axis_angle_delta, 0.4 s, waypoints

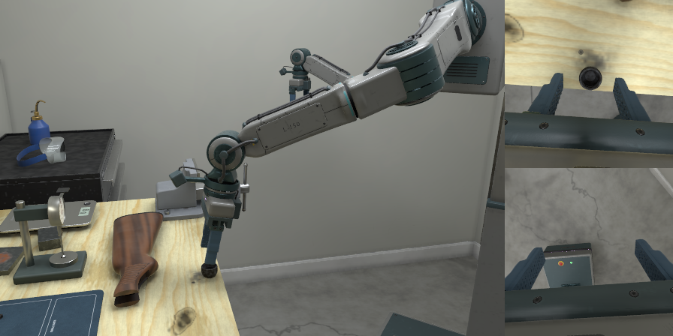R 725 -239 164, 0 0 -100, 0 -100 0, 110. L 374 850 63, 14 15 -98, 70 -71 0, 61. Camera -140 1491 490, 51 -80 -30, -84 -54 0

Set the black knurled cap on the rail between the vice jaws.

right position: 0.0 0.0 0.0; rotation: 0.59 -0.81 0.03 0.1
left position: 0.1 -0.3 -4.6; rotation: -0.78 -0.61 0.17 0.2
